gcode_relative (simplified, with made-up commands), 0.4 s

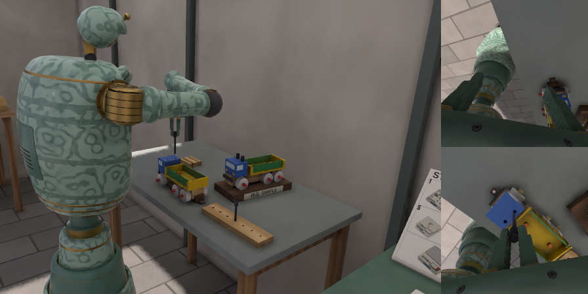R 420 66 226, 0 0 -100, 80 -60 0, 12. L 330 362 223, -17 -30 -94, 87 -50 0, 90. Base. Camera -402 -1198 658, 61 73 -31, 77 -64 4

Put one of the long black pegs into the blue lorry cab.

T1 G91 G1 X-0.4 Y-0.5 Z-12.8 A0.0 B0.0 C0.0 S0.0
